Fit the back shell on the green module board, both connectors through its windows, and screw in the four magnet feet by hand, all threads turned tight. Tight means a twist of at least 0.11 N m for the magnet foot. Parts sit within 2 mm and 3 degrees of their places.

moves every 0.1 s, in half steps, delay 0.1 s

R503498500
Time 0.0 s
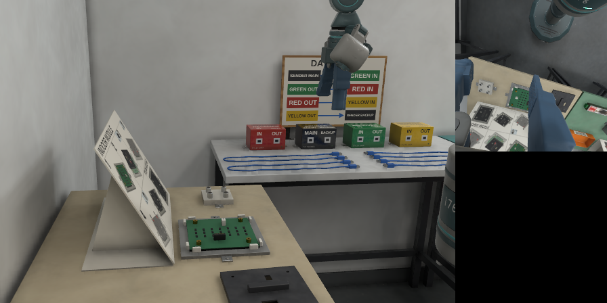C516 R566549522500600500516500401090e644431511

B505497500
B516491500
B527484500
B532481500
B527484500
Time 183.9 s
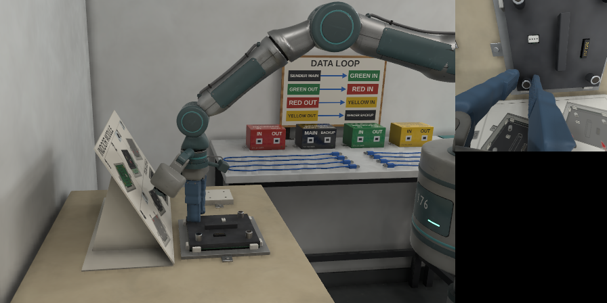C516 R481620515501600500488500401024e559499514

R511498502500388500500
R512496505500388500500
R512496505500388500500
R507496507500388500500
R506498508500388500500
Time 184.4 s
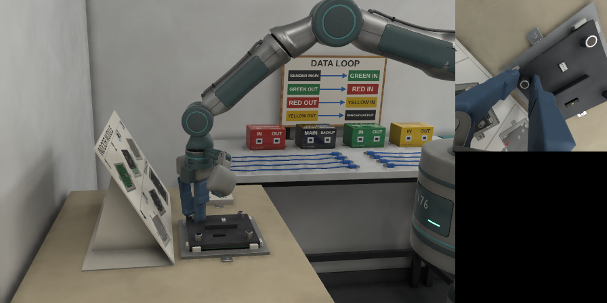C516 R483620515500600500579500438024e560497514

R505498510500388500500
R503498508500388500500
R500496508501388499500
R499498507501388499500
R496498507500388500500
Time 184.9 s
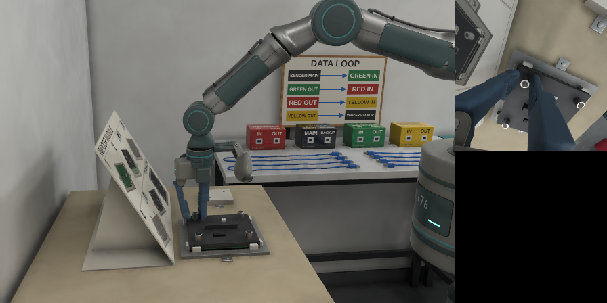C516 R483620518500600500594500535024e560497515

R493496504500390500500
R493496502501396501488
R496498499501434501500
R500498497499476501500
hold
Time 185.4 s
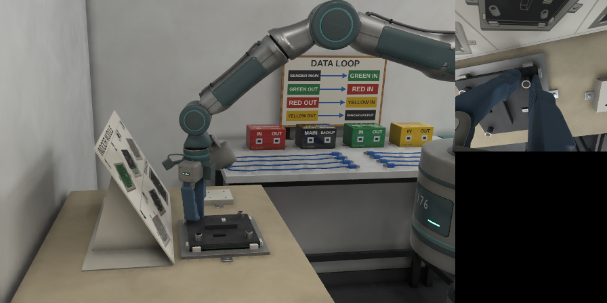C516 R482620519501600500531500595016e559499516

R503496500500500500500
R503496500500500500496
hold
hold
R504496498500546500500
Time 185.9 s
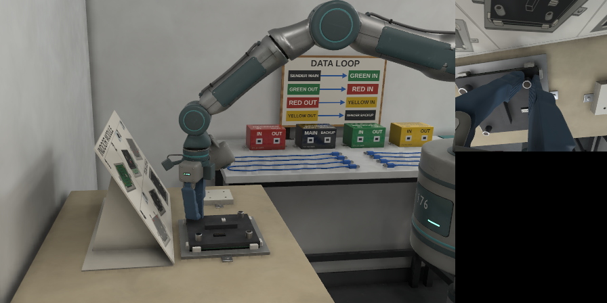C516 R481620519501600500529500596015e559499516

R508496497500592500500
R508496494500612500500
R507496493500610500500
R505496494500610500500
R504496493500612500500
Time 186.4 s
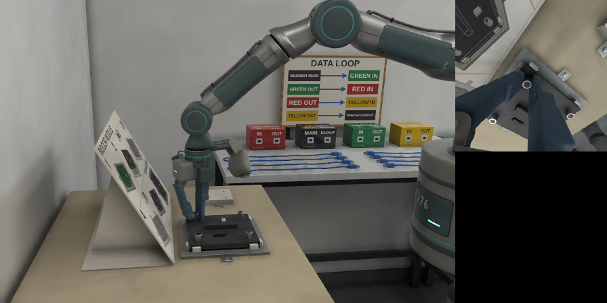C516 R483620518500600501590499543015e560498515

R504496493499612501500
R501498493499612501500
R501498493499612501500
R500496494499612501500
R498496496500612500500
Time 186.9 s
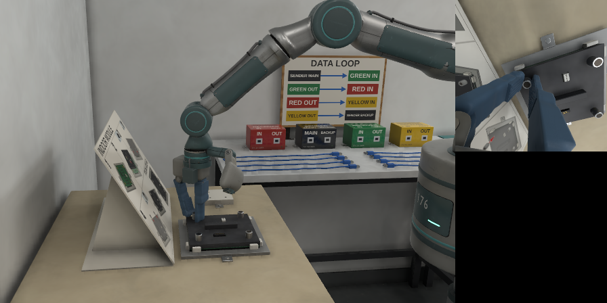C516 R482620516500600500583500445015e559498514

R498496496500612500500
R497498497501612501500
R496498499500612503500
R496498499500612503500
R497498500501604501510
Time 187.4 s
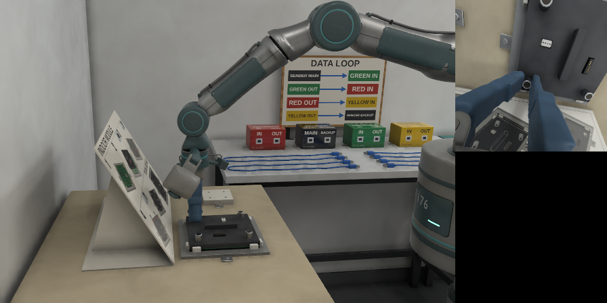C516 R481620515501600500496500400015e559499514

R499496501500566500509
hold
R501498501501504501500
R503498500501492501500
R506498497500454500500
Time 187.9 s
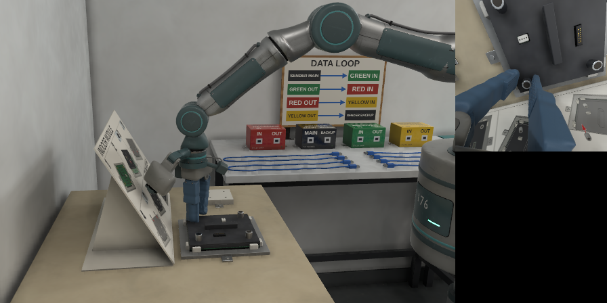C516 R480620515500600500457500410024e559500514

R508496494500412500500
R511496494500390500500
R511498497500386500500
R513498501500388500500
R512496505500388500500
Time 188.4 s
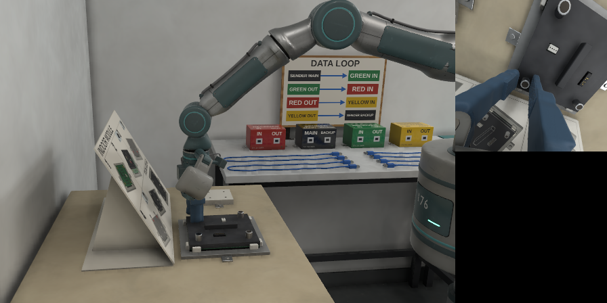C516 R482620515500600500538500408024e559499513

R510498507500388500500
R507496507500388500500
R506496508500390500500
R505498510500390500500
R503498508501388499500
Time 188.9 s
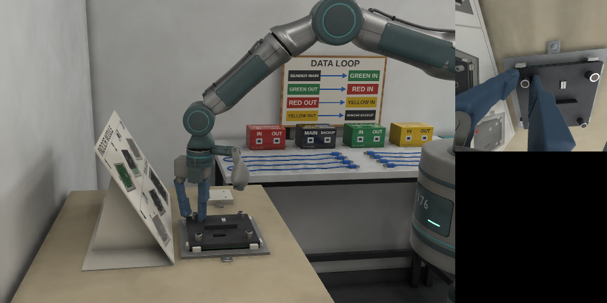C516 R483620517500600500599500484024e560496515

R500498508501388499500
R499496507500388500500
R496496507500388500500
R493498504501388501500
R493498502501396501488
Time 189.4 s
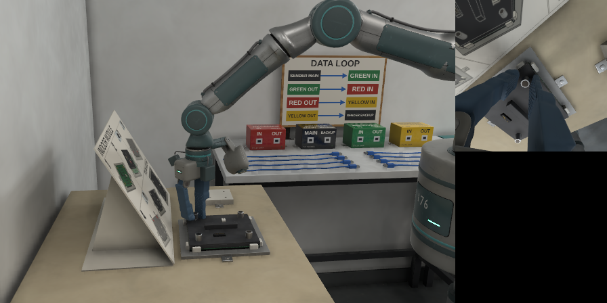C516 R482620519500600500564500577024e560498516

R497498497500434500500
R500498497500476500500
hold
hold
R503498500500500500496
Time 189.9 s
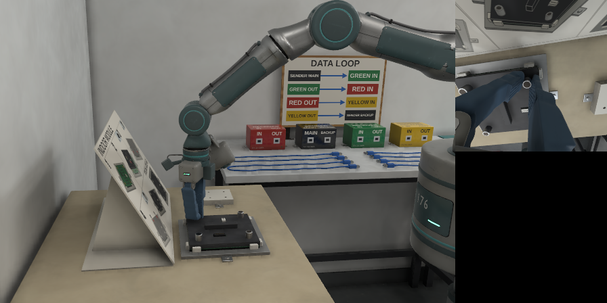C516 R481620519500600500530499596015e559499516

hold
hold
R506498497499546501500
R508498497499592501500
R508498494500612500500
R508498494499610499500
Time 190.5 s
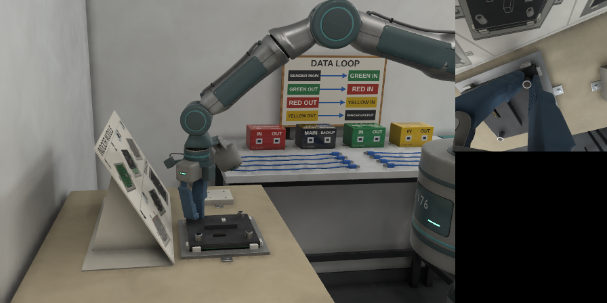C516 R482620518500600500558500581015e559498516

R507498493499610499500
R504498493500612500500
R504498493500612500500
R501498493499612501500
R501498493499612501500
